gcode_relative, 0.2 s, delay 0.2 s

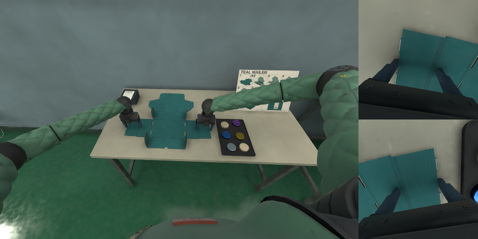R 681 -306 794, 0 2 -100, -25 -97 -2, 92. L 804 166 795, -1 -2 -100, -25 -97 2, 92. Base. Head -12 48. Camera 142 -18 1553, 65 -14 -75, -21 -98 0

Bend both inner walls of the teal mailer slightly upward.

T1 G91 G1 X1.2 Y6.9 Z17.0 A0.0 B0.0 C0.0 S90.3
T2 G91 G1 X-2.5 Y-6.4 Z17.8 A0.0 B0.0 C0.0 S90.3
